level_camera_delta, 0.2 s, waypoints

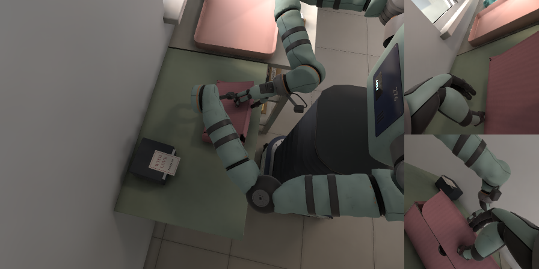R 134 715 378, -33 94 -1, -94 -33 -2, 41, tips 13 17 104, 17 71 105, 3 71 105. L -8 763 411, 15 99 -4, 47 -10 -88, 36, tips 13 -15 105, 18 -63 105, 3 -63 105. Base. Camera 819, -1 93 36, 100 2 0

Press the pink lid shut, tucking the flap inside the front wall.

R501503500500500498485t500503499i500493500m501495500 L500500500500500500499t500500500i500500500m500499500 B500500500
